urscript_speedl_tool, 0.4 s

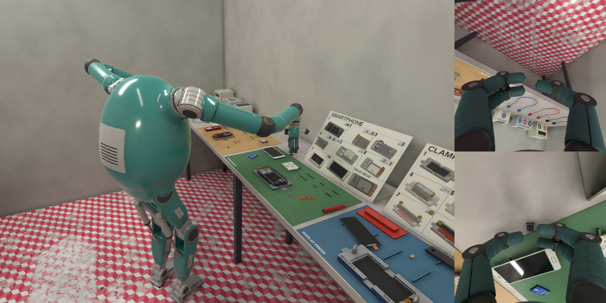R 345 606 1306, -1 100 -1, 1 -1 -100, 19, tips 0 -19 129, 12 17 130, -12 17 130. L -432 510 1676, 29 92 25, -83 12 55, 14, tips 0 16 129, 12 -15 131, -12 -15 131. Base. Camera 626, -1 42 91, 100 2 0

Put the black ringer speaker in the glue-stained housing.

speedl(in_tool([0.004, 0.001, 0.048, 0.00, -0.01, 0.06]), a=5) # right
rq_move(217) # right
set_thumb([0.000, 0.000, 0.000]) # right
set_index([0.000, 0.000, 0.000]) # right
set_middle([0.000, 0.000, 0.000]) # right
speedl(in_tool([0.000, 0.000, 0.000, 0.00, 0.00, 0.00]), a=5) # left
rq_move(226) # left
set_thumb([0.000, 0.000, 0.000]) # left
set_index([0.000, 0.000, 0.000]) # left
set_middle([0.000, 0.000, 0.000]) # left
set_base([0.000, 0.000, 0.000])
